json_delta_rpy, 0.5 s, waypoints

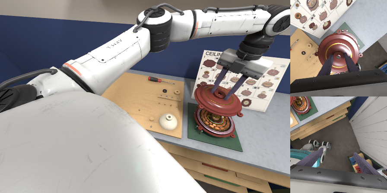R 273 -379 430, 0 0 -100, 0 -100 0, 128. L 582 101 207, -1 0 -100, -3 -100 0, 46. Base. Head 49 46. Camera 123 61 527, 45 53 -72, 76 -65 0

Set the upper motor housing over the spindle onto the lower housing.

{"right": {"position": {"x": -0.4, "y": 0.1, "z": 0.1}, "rotation": {"roll": 0.1, "pitch": 0.0, "yaw": 0.0}}, "left": {"position": {"x": 11.3, "y": -42.3, "z": -2.8}, "rotation": {"roll": -0.1, "pitch": -0.5, "yaw": 0.0}, "grip": 0.28}, "head": {"pan": -0.1, "tilt": 0.0}}
